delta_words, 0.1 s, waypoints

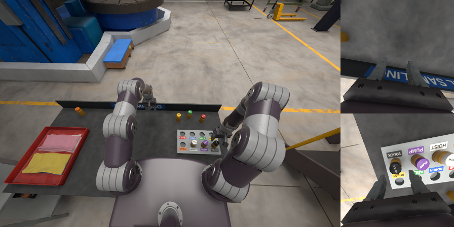R 327 750 304, 1 100 0, -100 1 2, 62. L -155 747 555, 0 100 0, -100 0 2, 54. Base. Camera 876, 0 82 57, 100 0 0

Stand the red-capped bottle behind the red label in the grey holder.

R left 17 up 8 away 77 tipleft 1 L right 0 tipaway 0 B500499500
